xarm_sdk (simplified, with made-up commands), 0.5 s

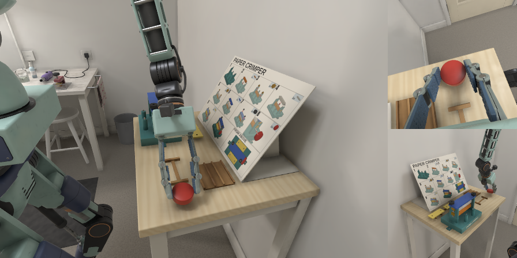R 404 -154 54, 0 -61 -79, -100 0 -1, 50. Base. Camera 329 -490 399, 25 84 -49, 96 -27 2
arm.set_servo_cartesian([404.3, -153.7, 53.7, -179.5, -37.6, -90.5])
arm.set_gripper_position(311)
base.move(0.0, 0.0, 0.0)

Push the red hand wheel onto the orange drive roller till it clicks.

arm.set_servo_cartesian([399.0, -75.1, 79.9, -180.0, -4.8, -90.4])
arm.set_gripper_position(251)
